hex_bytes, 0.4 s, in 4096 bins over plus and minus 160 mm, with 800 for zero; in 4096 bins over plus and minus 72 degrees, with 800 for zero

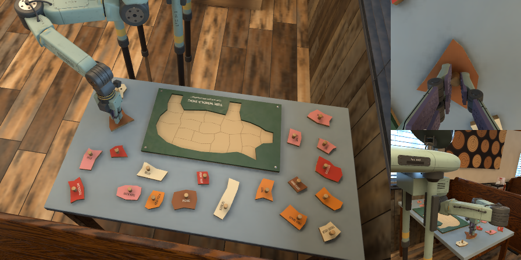R -318 1036 684, 0 100 0, -93 0 36, 12. Base. Camera 1069, 0 86 51, 100 0 0

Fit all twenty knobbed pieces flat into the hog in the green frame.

7F27DD6808027FE7F3F02800800800
